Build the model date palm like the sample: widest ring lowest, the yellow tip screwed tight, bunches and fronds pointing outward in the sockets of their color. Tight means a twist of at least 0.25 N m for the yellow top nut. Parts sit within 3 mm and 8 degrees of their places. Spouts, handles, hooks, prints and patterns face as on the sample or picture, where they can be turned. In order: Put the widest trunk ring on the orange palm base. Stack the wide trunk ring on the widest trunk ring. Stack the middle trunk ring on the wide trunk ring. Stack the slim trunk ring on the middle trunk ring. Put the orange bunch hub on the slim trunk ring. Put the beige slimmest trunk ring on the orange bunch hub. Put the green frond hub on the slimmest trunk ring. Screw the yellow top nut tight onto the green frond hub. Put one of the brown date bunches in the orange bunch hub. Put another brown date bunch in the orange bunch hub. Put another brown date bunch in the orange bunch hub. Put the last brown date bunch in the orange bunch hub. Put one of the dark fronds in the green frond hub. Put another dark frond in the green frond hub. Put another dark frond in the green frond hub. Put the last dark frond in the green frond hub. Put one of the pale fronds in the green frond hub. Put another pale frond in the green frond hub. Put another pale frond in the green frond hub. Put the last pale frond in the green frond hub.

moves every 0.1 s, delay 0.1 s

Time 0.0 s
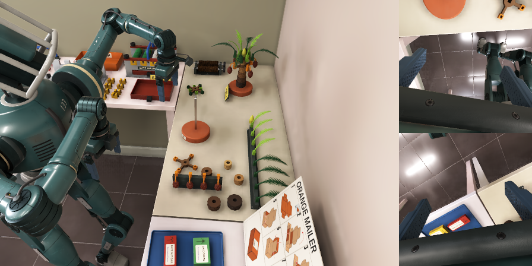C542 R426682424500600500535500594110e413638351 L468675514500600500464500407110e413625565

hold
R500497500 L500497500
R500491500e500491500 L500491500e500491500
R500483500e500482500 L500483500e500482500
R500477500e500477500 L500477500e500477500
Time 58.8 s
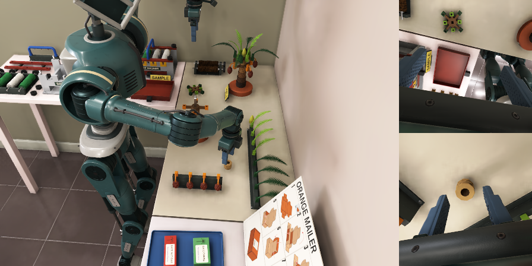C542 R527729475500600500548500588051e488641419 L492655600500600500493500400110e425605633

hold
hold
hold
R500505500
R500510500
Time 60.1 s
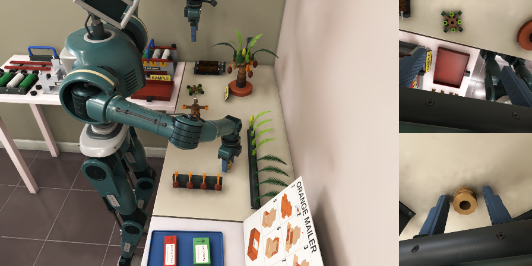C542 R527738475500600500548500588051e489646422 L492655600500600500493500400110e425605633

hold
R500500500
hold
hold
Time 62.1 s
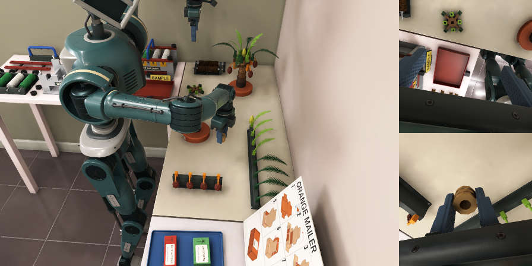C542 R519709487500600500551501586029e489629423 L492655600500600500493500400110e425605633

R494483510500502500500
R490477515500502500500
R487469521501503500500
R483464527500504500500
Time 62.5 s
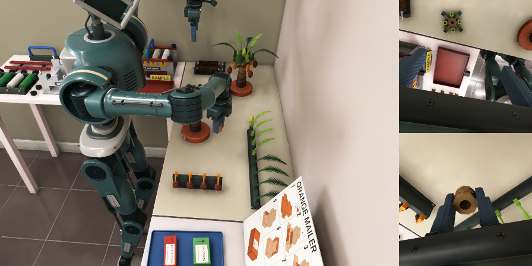C542 R515699494500600500554500584029e489623426 L492655600500600500493500400110e425605633

R480463531500504501500
R478466534500504500500
R478472535500504500500
R481482530500503500500
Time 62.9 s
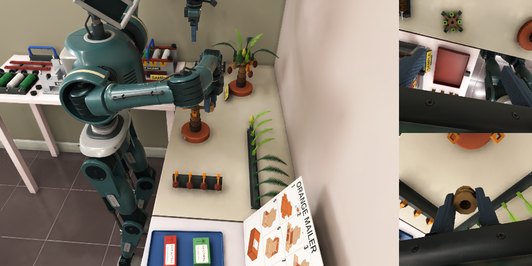C542 R506684508500600499559500581029e490616436 L492655600500600500493500400110e425605633

R485490523501502500500
R488494518501502500500
R489496517
R486497522500501500500e499494521
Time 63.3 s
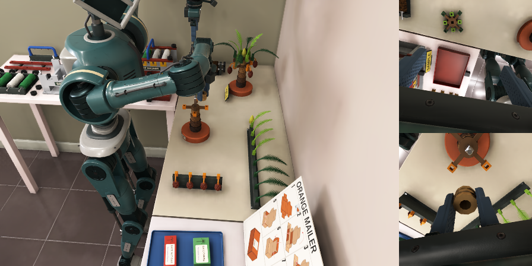C542 R500681516500600500561500579029e490614443 L492655600500600500493500400110e425605633

R482498528500502500500
R484502524
R490506516
R496505507
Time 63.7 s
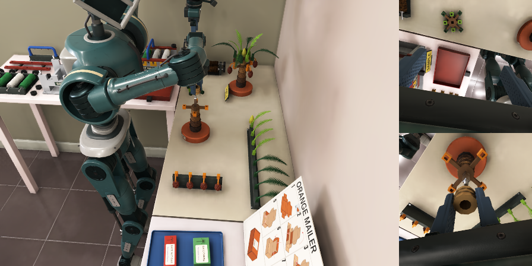C542 R494682526500600500563500578029e490613452 L492655600500600500493500400110e425605633

R499502502
hold
hold
R500505500
R500509499500499500500
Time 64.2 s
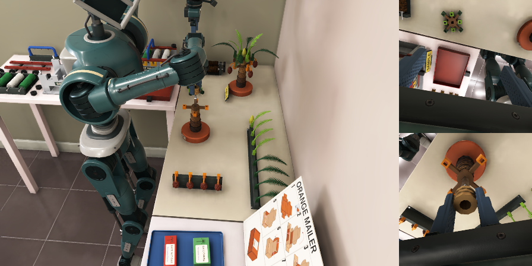C542 R493682527500600500563500578029e490613453 L492655600500600500493500400110e425605633

R500512499
R500514500
R500515500
R500516500
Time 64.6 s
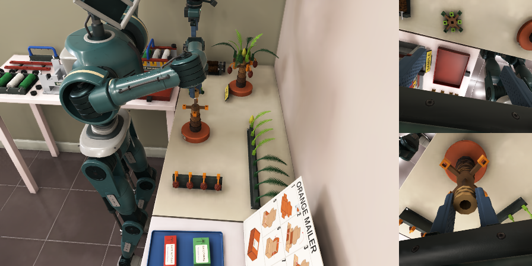C542 R493688527500600500562500579029e491616453 L492655600500600500493500400110e425605633

R500520500
R500523500
R500519500
R500513500
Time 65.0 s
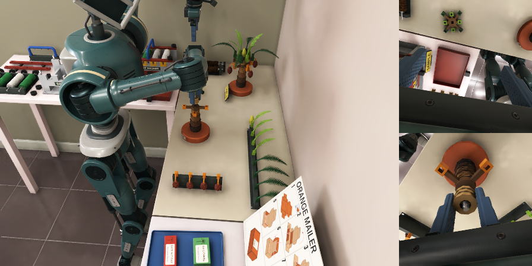C542 R493697526500600500562500579029e492621454 L492655600500600500493500400110e425605633

R500506500
hold
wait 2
L500501501
L499501502499502500500
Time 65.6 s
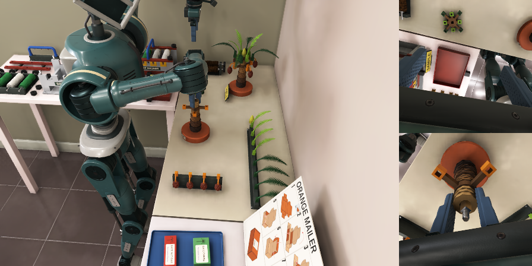C542 R493699527500600500562500578029e492621455 L492655600500600500493500400110e425605633

L499502504499503500500
L499503506499504499500e495504502
L498505507499505499500e493505502
L497505507498507499500
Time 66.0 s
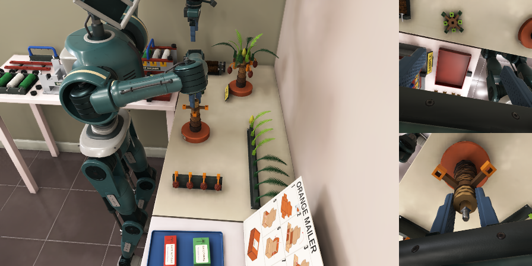C542 R493699527500600500562500579029e492621455 L491656602501600499488499401110e423607634

L497507507497508499500
L498508508497509499500
L498510507497511499500e495515505
L498511506497513499500e496517505
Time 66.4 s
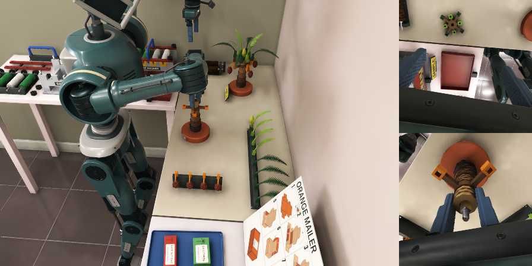C542 R493699527500600500562500579029e492621455 L490659605502600494476495403110e420613636

L499513505497514499500e496517505
L500514504497515498500e497519505
L501514502497517498500e500520505
L501515500497519498500e502520504
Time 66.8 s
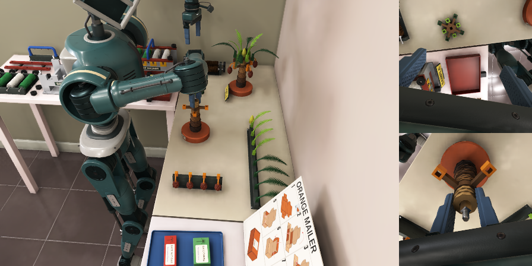C542 R493699527500600500562500579029e492621455 L490665607502599488455491411110e419621638

L502516498497521497500e502522504
L504515495497522497500e506519503
L506515493498523497500e509518503
L507515492499524497500e512516502
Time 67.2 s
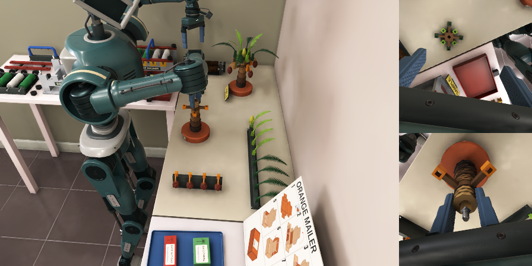C542 R493699527500600500562500579029e492621455 L491671606502598483429489430110e421630639

L508513491499525496500e512515502
L508511491500525496500e513512502
L508509490500525496500e514510501
L508509490501526497500e515507501
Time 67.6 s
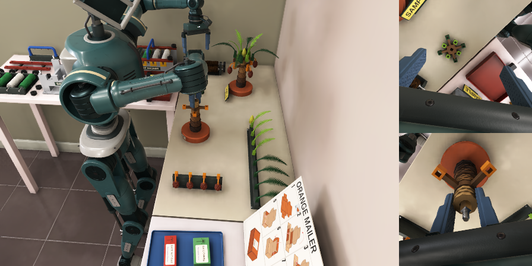C542 R493699527500600500562500579029e492621455 L495677602501598481408493461110e427635640

L509508491502525497500e516505499
L509506492503524496500
L508504493504524496500
L508502494504523497500
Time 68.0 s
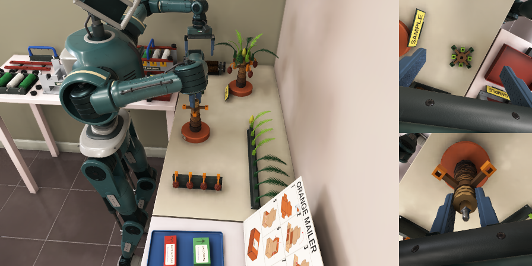C542 R493699527500600500562500579029e492622455 L498680598499599485400499497110e433637639

L508502496504521498500e514500498
L507501498505519498500
L506500499505518498500
L505500500504516498500
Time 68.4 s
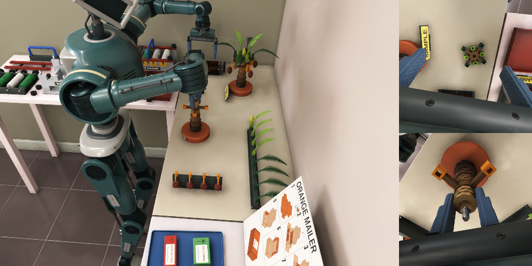C542 R493699527500600500562500578029e492621455 L501680597499600492404502528110e439637639

L505499501504514499500
L504499501504512499500
L503499501504510499500
Re499500500 L502499501503507500500e501477499
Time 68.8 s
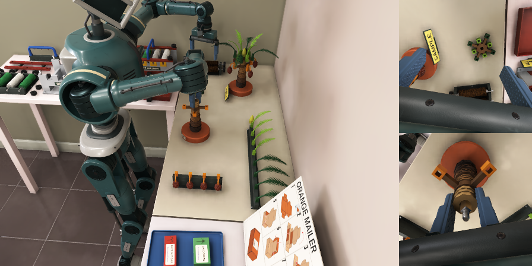C542 R493699527500600500562500578029e492621455 L503680597500600498412501548110e441638638

L502499501502505500500
L502499502502504500500
hold
hold
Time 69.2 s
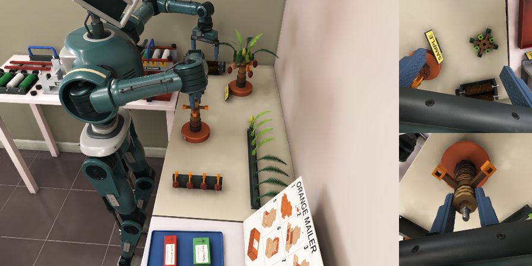C542 R493699527500600500562500578029e492621455 L504680597500600500415500553110e442632638

hold
hold
R500500500
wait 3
R500500500500500500513
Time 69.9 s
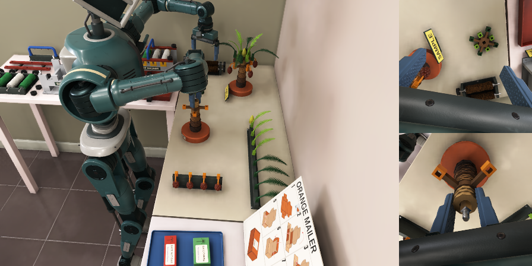C542 R493699527500600500562500579029e492621455 L504680597500600500416500554110e442632638

hold
hold
hold
R500498500 L500499501
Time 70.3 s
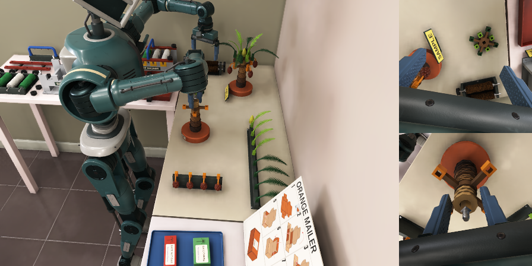C542 R493699526500600500562500578042e492621455 L504680597500600500416500554110e442632638

R500491500 L499497502
R499484501 L497499503500500499484
R495483502 L495509505500498499500
R489485503 L493520508502493499500
